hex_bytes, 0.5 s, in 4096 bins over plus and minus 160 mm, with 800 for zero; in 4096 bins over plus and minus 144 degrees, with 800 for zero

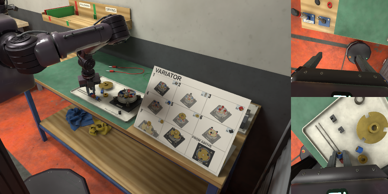R -307 634 985, -7 98 17, 93 0 37, 19. L -793 381 1194, 0 100 0, 86 0 -52, 110. Base. Camera 661, 0 56 83, 100 0 0

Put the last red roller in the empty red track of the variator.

8C57737AD80C75B703FFF7FE8057FD800800800000800800800
